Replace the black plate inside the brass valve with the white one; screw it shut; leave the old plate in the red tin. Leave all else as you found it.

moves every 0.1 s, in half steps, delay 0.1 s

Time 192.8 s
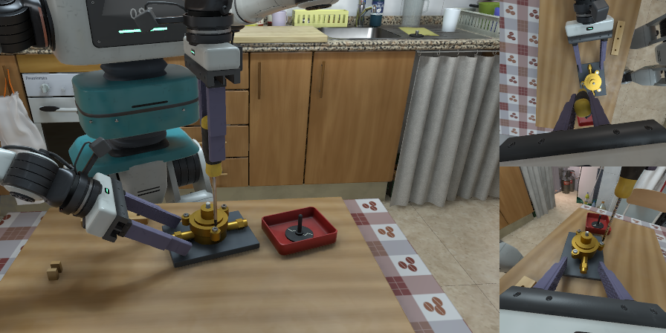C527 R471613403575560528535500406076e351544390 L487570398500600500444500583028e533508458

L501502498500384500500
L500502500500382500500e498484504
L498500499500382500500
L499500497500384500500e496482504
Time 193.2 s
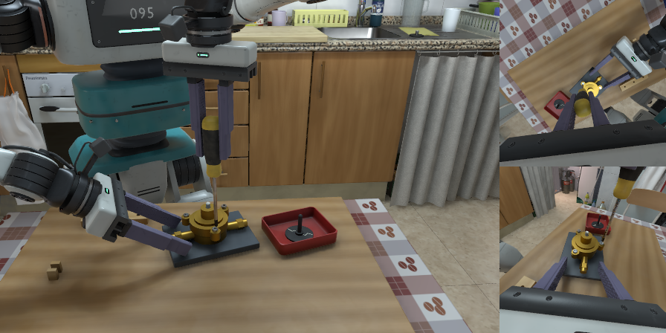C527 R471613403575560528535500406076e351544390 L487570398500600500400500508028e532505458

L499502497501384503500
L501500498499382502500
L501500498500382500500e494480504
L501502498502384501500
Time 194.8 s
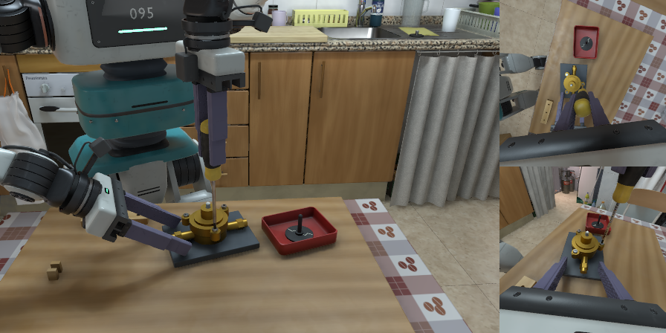C527 R471613403575560528535500406076e351544390 L486571398500600500553500415028e528496460

L503506499500584500500e508514497
L502506501501606498500
L502506501501614498500
L503506499501618498500e506520496
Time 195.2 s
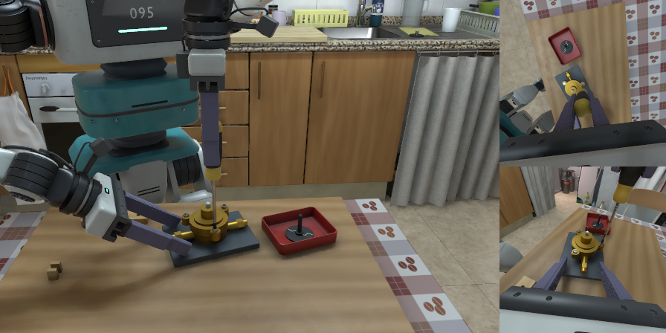C527 R471613403575560528535500406076e351544390 L486571398500600499483499402028e530499459

L503506499500620500500
L503506499501620498500
L503506499501620498500e507518499
L504506500500620500500
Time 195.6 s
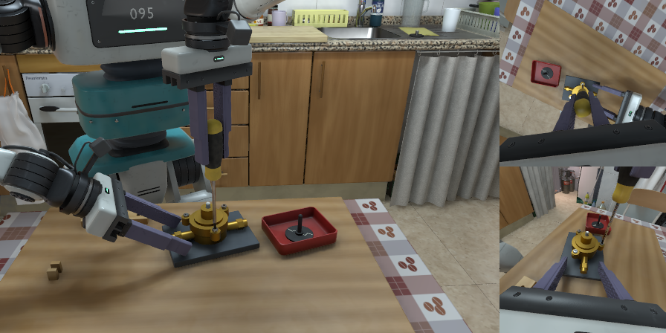C527 R471613403575560528535500406076e351545390 L486571398500600500418500443028e531503459

L504506500500618500500e505514498
L503506499499618497500
L503506499499620497500
L504506497501620498500e502516496
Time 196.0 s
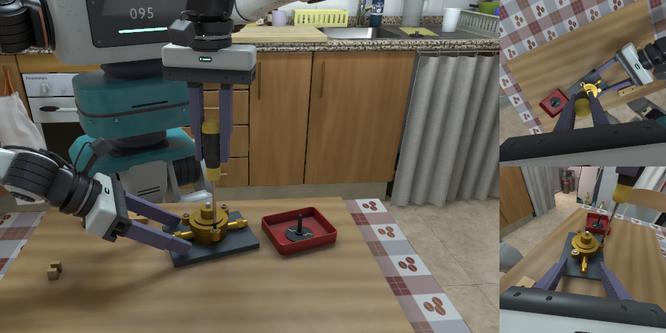C527 R471613403575560528535500406076e351544390 L487571398499600499408500539028e533507458

L504506497501620498500
L501506498499620497500
L503506499499618497500e500512496
L504506497501618498500
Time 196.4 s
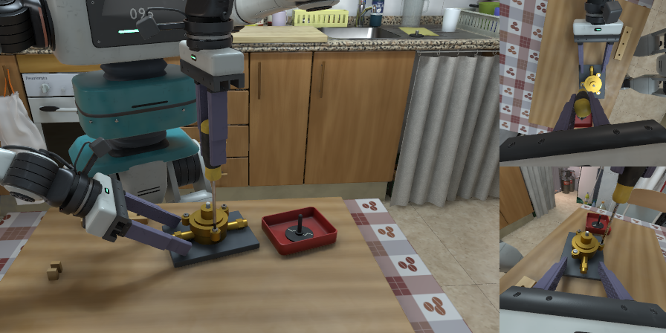C527 R471613403575560528535500406076e351544390 L487571398500600499463501593028e533510457

L504506497501620498500
L501506498501620498500e499510497
L501506498501618498500
L501506498500610500500
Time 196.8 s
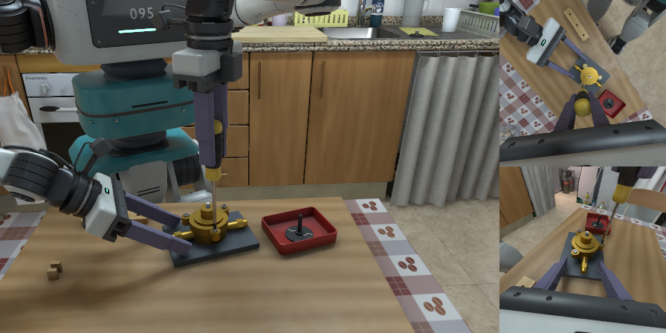C527 R471613403575560528535500406076e351544390 L487571398500600500559500581028e533512457

L503506499500594500500e501506498
L503498499500550500500
L503490499501502498500
L501488498501458498500
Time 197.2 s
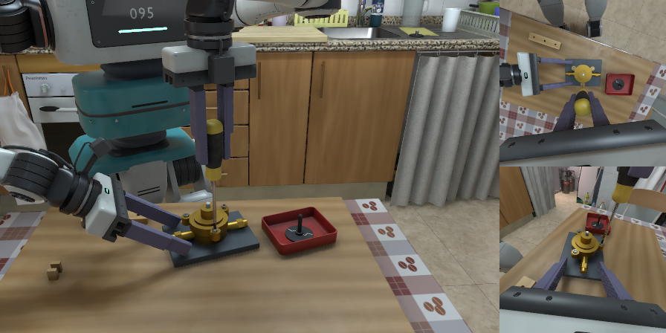C527 R471613403575560528535500406076e351544390 L487571398499600499586501552028e534513457

L501494498500426500500
L503500499500404500500e499490502
L503502499502390501500
L500500500502384501500e500488504
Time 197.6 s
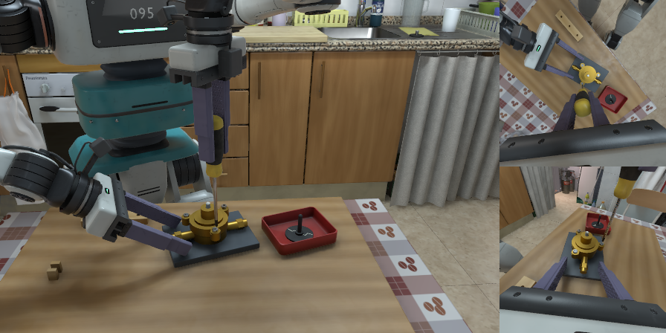C527 R471613403575560528535500406076e351544390 L487570398500600500541500591028e533511457

L500502500500382500500
L500502500500384500500e500486504
L500500500500384500500
L499500497500382500500
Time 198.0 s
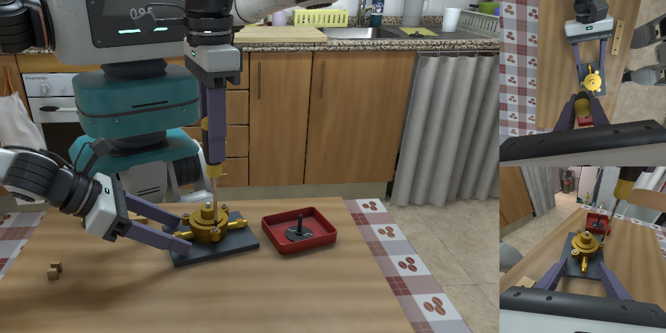C527 R471613403575560528535500406076e351544390 L487570398500600499444501583028e533508458

L498502499502382501500e496486503
L500502500501384503500
L501500498500384500500e497482505
L501500498500384500500
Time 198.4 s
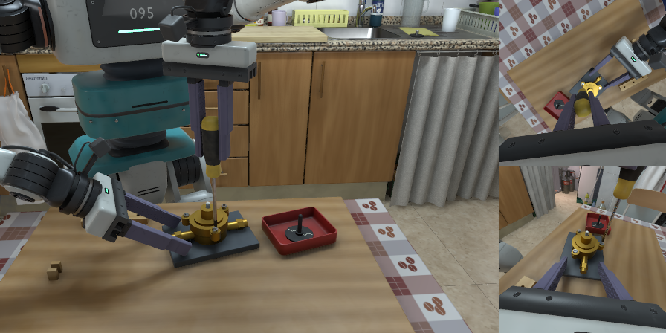C527 R471613403575560528535500406076e351544390 L487570398500600500402500519028e532506458

L499500497500384500500
L498502499501382503500e496482504
L501502498499382502500
L499500497500384500500
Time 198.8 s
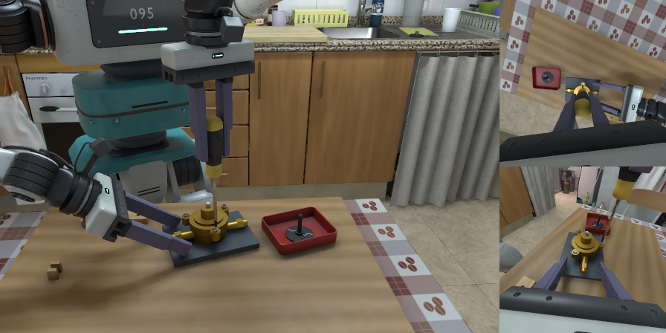C527 R471613403575560528535500406076e351545390 L487570398500600499432499427028e531501459

L499500497502384501500e490480502
L499500497500382500500
L501500498500384500500
L501502498499396502500e491480504
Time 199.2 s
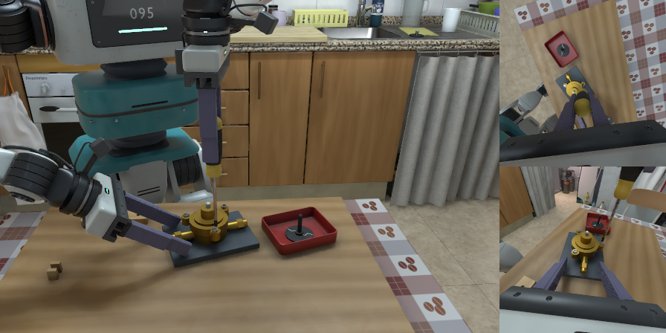C527 R471613403575560528535500406076e351544390 L487570398500600500514500401028e529497460

L502504496499414502500
L501508498500450500500
L501514498
L501512498500498500500
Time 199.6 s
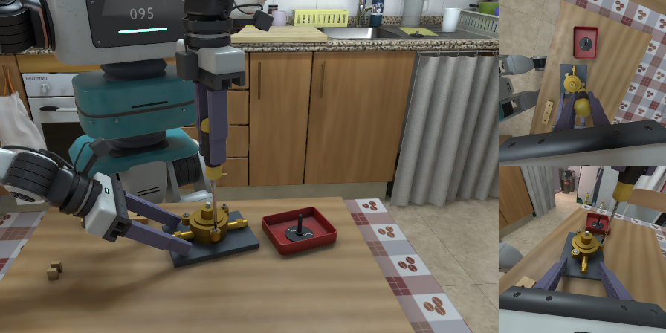C527 R471613403575560528535500406076e351545390 L486571398500600499553500415028e528495460

hold
hold
L503506499501542498500
L503506499501584498500e506514496
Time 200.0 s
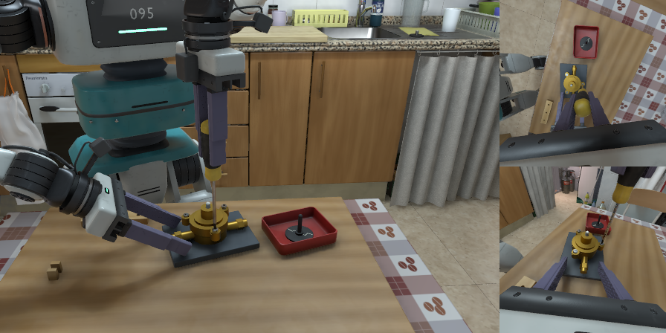C527 R471613403575560528535500406076e351545390 L486571398500600499542499409028e529496460

L503506499500604500500
L503506499501614498500
L503506499501618498500e507522495
L503506499501620498500
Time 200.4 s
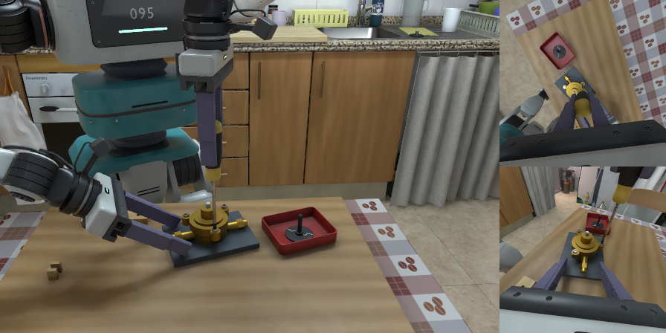C527 R471613403575560528535500406076e351544390 L486571398500600499461499408028e530500459

L503506499501620498500e506520496
L504506500500620500500
L504506500500620500500e508520497
L503506499501618498500
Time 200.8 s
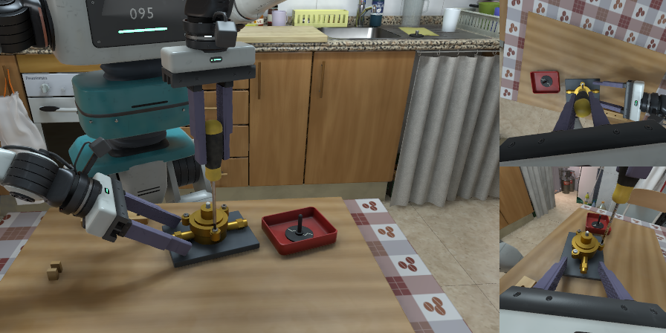C527 R471613403575560528535500406076e351544390 L487571398499600499404499474028e532504459

L503506499499618497500e504514497
L503506499501620498500
L504506497501620498500
L504506497501620498500e502516496
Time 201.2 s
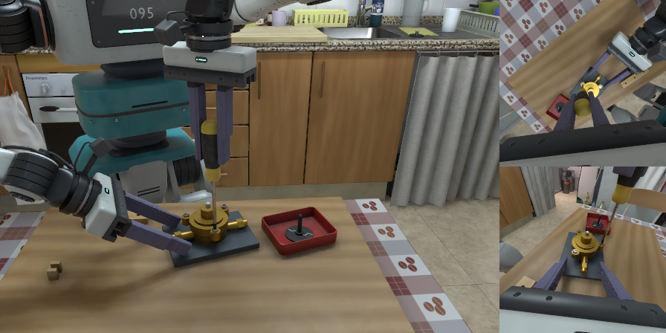C527 R471613403575560528535500406076e351544390 L487572398500600500413500549028e533507458

L504506497500618500500
L503506499500618500500e504512500
L503506499498620499500
L501506498499620497500
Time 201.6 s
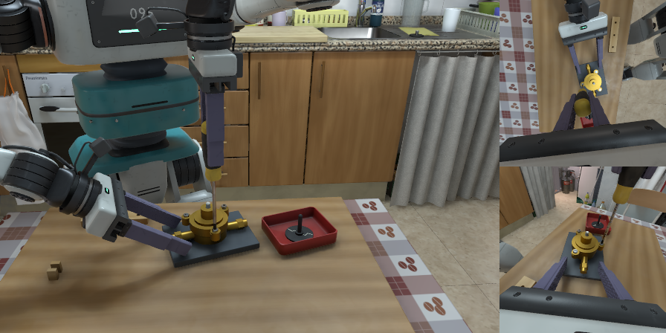C527 R471613403575560528535500406076e351544390 L487572398499600499484500599028e533510457

L502506496501618498500e499510497
L502506496501618498500
L503506499500610500500
L503506499500594500500
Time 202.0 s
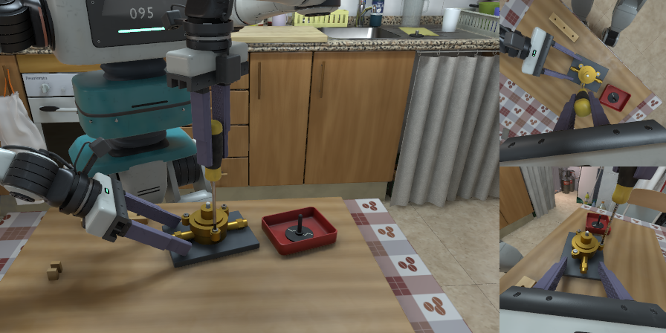C527 R471613403575560528535500406076e351544390 L487572398500600500567501575028e533512457

L503498499500550500500e500498500
L501490498501502498500
L501488498501458498500
L501494498500426500500
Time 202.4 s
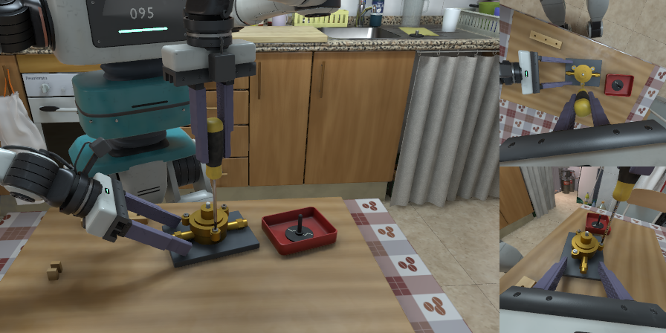C527 R471613403575560528535500406076e351544390 L487570398500600500582500557028e533512457

L503500499500404500500e499490502
L502502501502390501500
L500500500502384501500e498486504
L501500498500382500500
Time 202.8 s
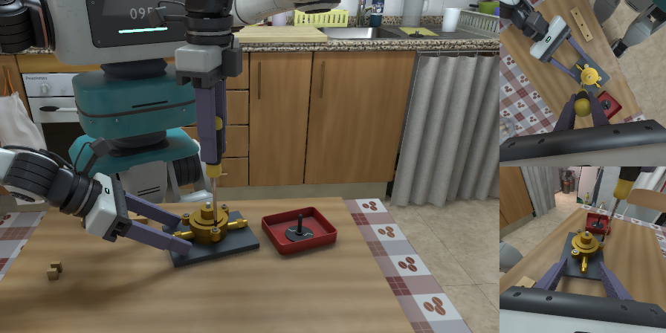C527 R471613403575560528535500406076e351544390 L487570398500600500520500598028e533511457

L500502500500382500500
L500502500500384500500e500486504
L501500498500384500500
L500500500502384501500e499484506
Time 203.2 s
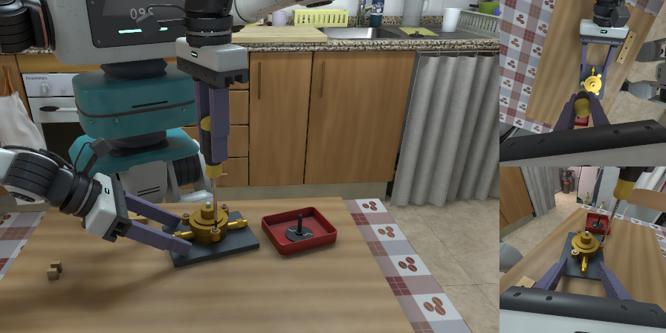C527 R471613403575560528535500406076e351544390 L487570398501600500427501569028e533507458

L498502499501384503500
L499502497500382500500e497484505
L501502498500382500500
L499500497500384500500e496482504
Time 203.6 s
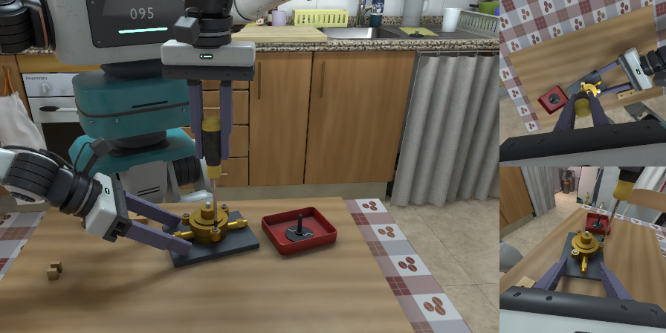C527 R471613403575560528535500406076e351544390 L487570398500600499401500485028e532503458

L500500500502384501500
L501500498499382502500e494480504
L499502497499382502500
L499500497500384500500e491480504
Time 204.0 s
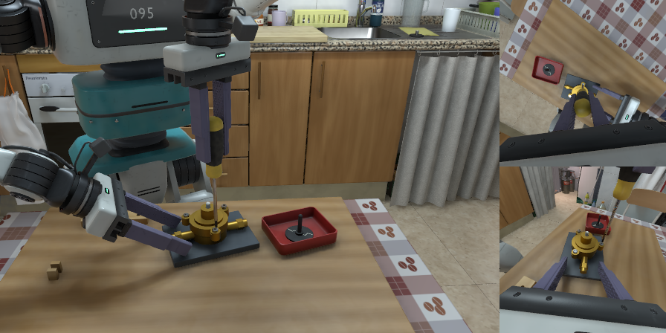C527 R471613403575560528535500406076e351545390 L487570398500600499450499413028e530499459

L501500498502384501500
L501500498500386500500e489478504
L501502498500396500500
L499502497500414500500
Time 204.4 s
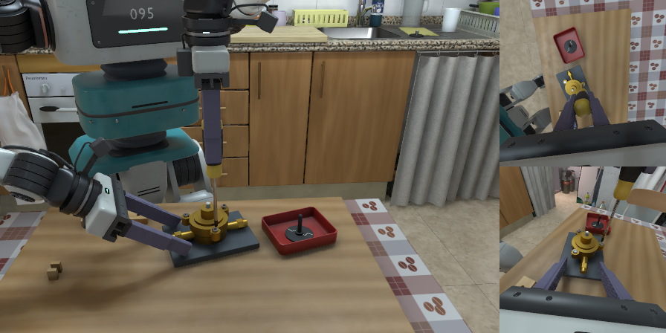C527 R471613403575560528535500406076e351545390 L487570398500600500523500403028e529496460

L501510498499450502500
L502514496500490500500
L501510498500546500500e502508496
L503506499501592498500e506514496
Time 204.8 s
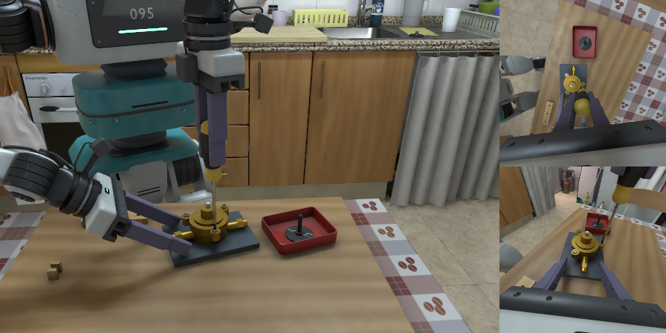C527 R471613403575560528535500406076e351544390 L486572398500600499539500408028e528495460

L502506501500612500500
L503506499500618500500e511522496
L503506499501620498500
L503506499501620498500
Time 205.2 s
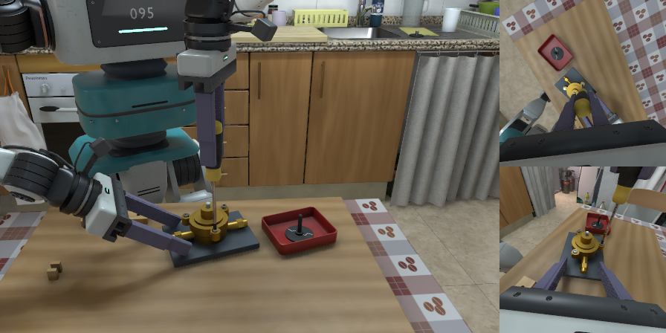C527 R471613403575560528535500406076e351544390 L487572398499600499465499406028e530499460

L503506499501618498500e508520497
L504506500500620500500
L503506499501622498500e505516498
L503508499499616497500
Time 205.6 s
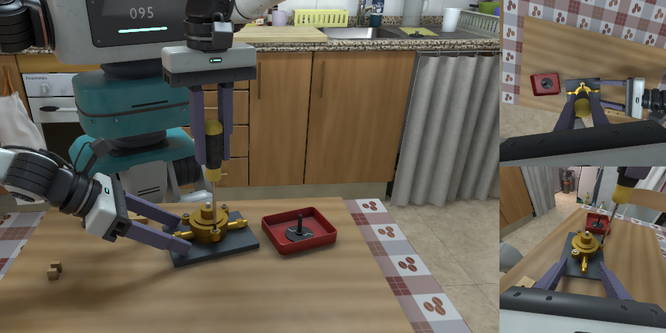C527 R471613403575560528535500406076e351544390 L487572398499600500405499468028e532503459

L503508499499588497500
L503508499501560498500
R501502498500500500500 L501502498500494500500
hold
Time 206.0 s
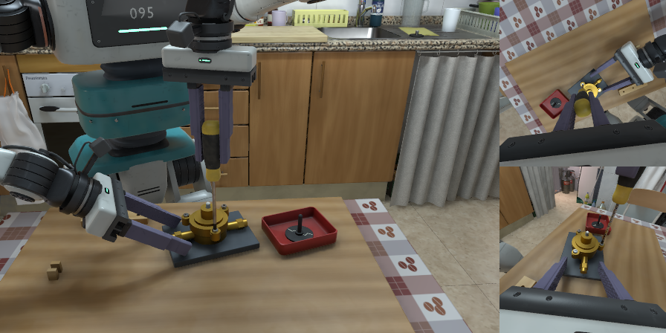C527 R471613403575560528535500406076e351544390 L487572398499600500402499518028e533506458

hold
hold
hold
R498512499498500504500 L501502498500506500500
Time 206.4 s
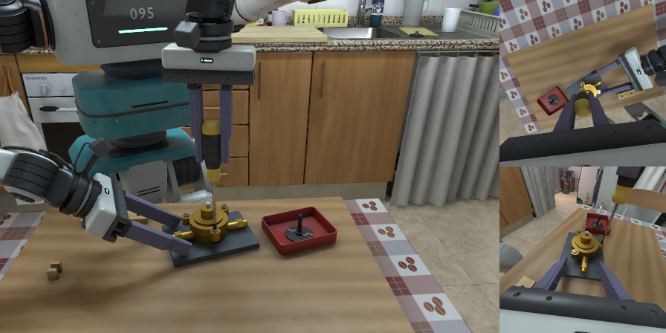C527 R471613403575560528535500406076e351545390 L487572398499600500400499509028e533506458

R496520500 L499502497501510498500
R494522499498500504500 L499494497
L501484498500498500500
L508484502500472500500e504482511
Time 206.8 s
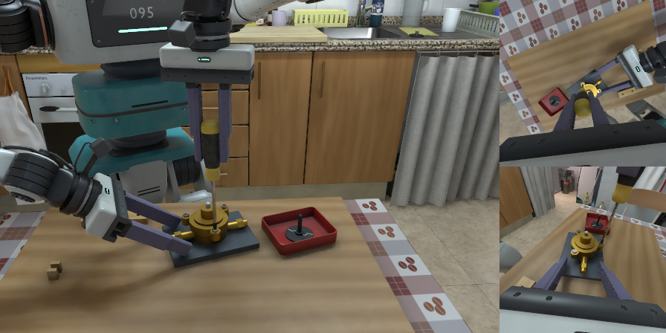C527 R471613403575560528535500406076e351544390 L487570398500600500401500512028e532505458

L518492509500446500500e511482514
L526494520500430500500e521484524
L529494532500424500500e529482532
L523494543500420500500e530480538
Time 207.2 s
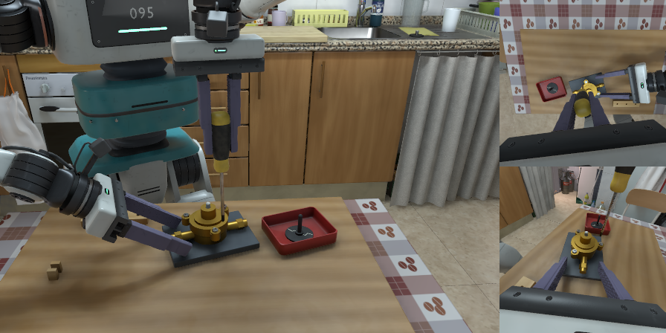C527 R471613403575560528535500406076e351545390 L492568402500600499407500463028e536501463

L511498550502420501500e529480537
R493522501 L497502550502420501500e519480529
L487504545502420501500e509478522
L482504531502420501500e500480513
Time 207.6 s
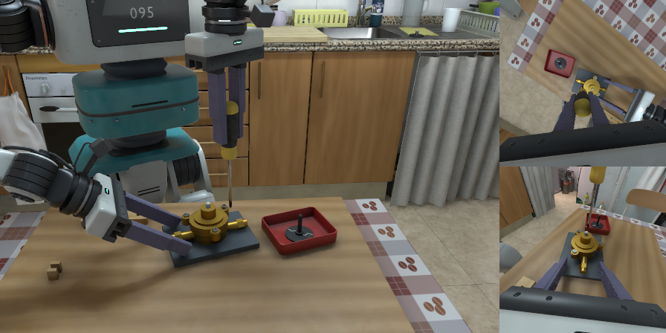C527 R471613403575560528535500406076e351545390 L491568414500600500445500416028e541496470

L485502517500420500500e496480509
L490502506500426500500e493482505
L498502499502436501500e494486504
L502500496501462503500
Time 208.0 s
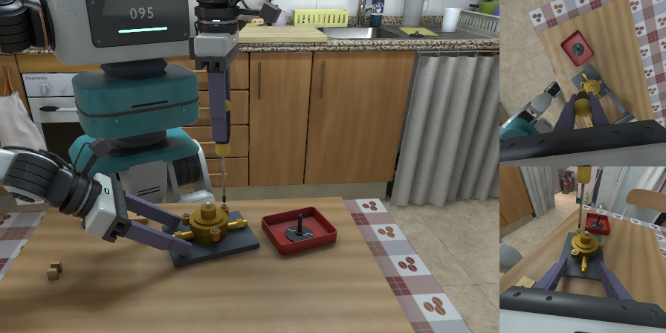C527 R471613403575560528535500406076e351545390 L489569416500600500493500400028e540493471

L502500496500488500500
hold
hold
L501506498
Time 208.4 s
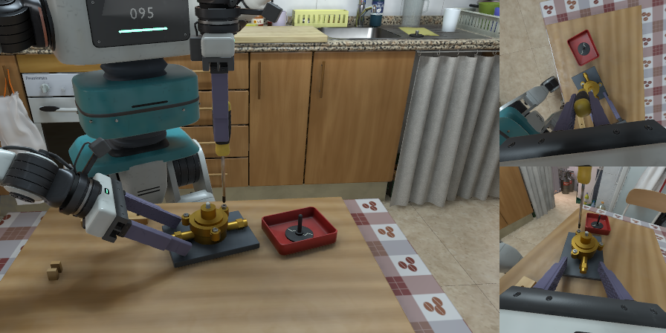C527 R471613403575560528535500406076e351545390 L489569416500600500504500400028e539492471

L501510498
L501514498
L501512498500508500500
L501508498500544500500
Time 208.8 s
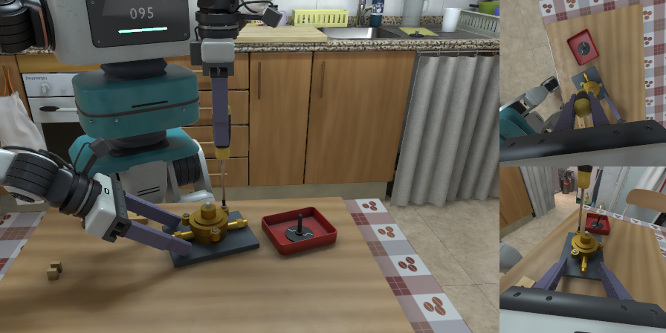C527 R471613403575560528535500406076e351545390 L489571416500600500501500400028e539493471

L501508498500584500500
L503508499500608500500e511524496
L503508499500616500500e510520498
L503510499500618500500e511524496
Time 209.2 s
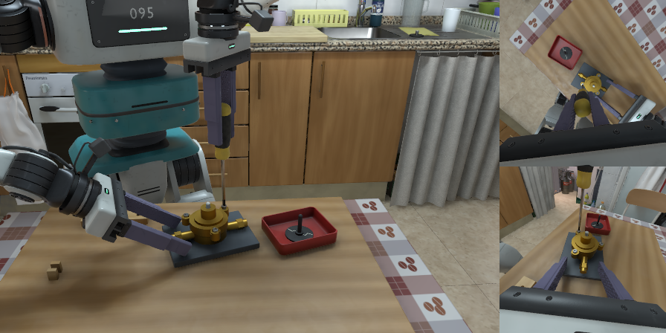C527 R471613403575560528535500406076e351545390 L489571416500600500433500426028e541498470

L503510499500618500500e511528496
L503508499500618500500e509526496
L503508499500618500500e507524495
L501508498500618500500e506522496
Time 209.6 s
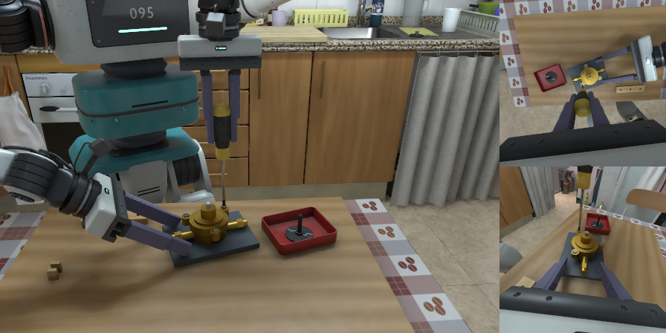C527 R471613403575560528535500406076e351544390 L489571416500600500400500506028e543503469

L501508498500618500500e504524496
L502508496500618500500e506524496
L504508497500618500500e504522496
L502508496500618500500e503520495
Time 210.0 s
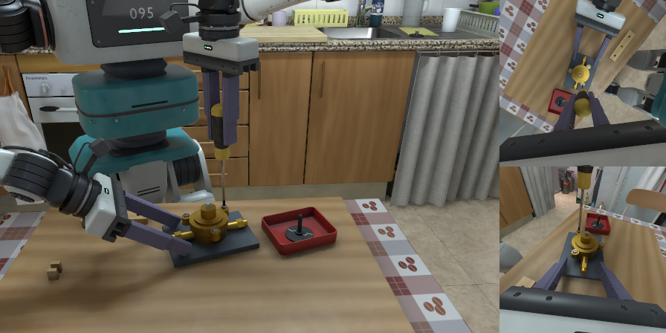C527 R471613403575560528535500406076e351545390 L490571416500600500443500582028e544507468

L501508498500618500500e505520498
L501508498500618500500e504520497
L502508496500618500500e504520497
L502508496500618500500e502518496
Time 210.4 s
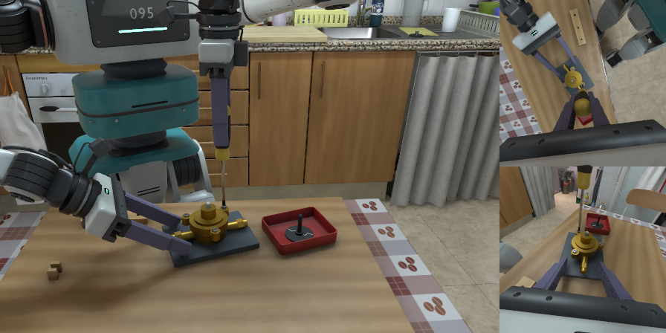C527 R471613403575560528535500406076e351545390 L490571416500600500528500596028e544511467

L501508498500618500500e502516496
L501508498500614500500e502518496
L501506498500600500500e503514499
L501498498500554500500
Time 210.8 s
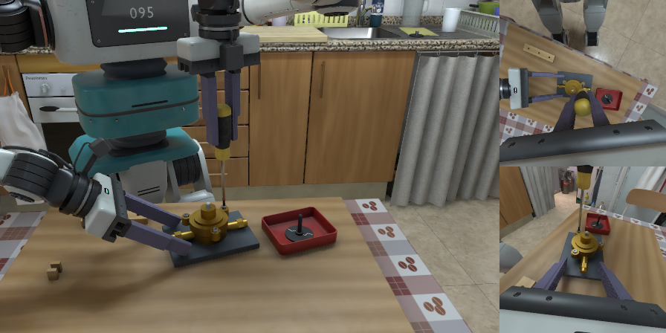C527 R471613403575560528535500406076e351545390 L490571416500600500586500551028e544513466

L501490498500500500500
L501490498500446500500
L501496498500404500500
L503500499500386500500e498482504
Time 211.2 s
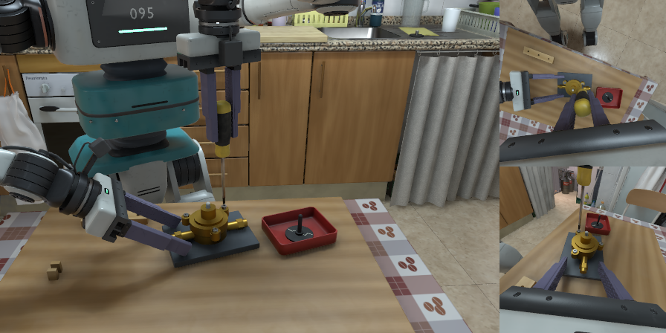C527 R471613403575560528535500406076e351545390 L490569416500600500578500563028e544513466

L503500499500384500500
L500500500500384500500
L500502500501384503500e499482506
L500500500499384502500
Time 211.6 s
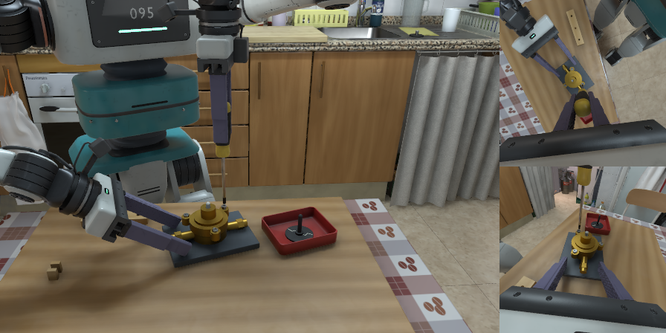C527 R471613403575560528535500406076e351545390 L490570416500600500489500599028e544508468

L500500500500382500500
L501502498502382501500e495480502
L499502497502384501500
L498500499500384500500
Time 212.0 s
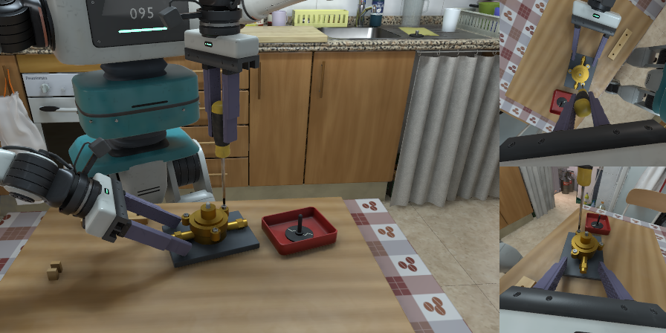C527 R471613403575560528535500406076e351545390 L490570416500600500415500553028e543504469

L498500499500384500500e496478507
L501502498500384500500
L501502498500390500500
L501508498499432502500
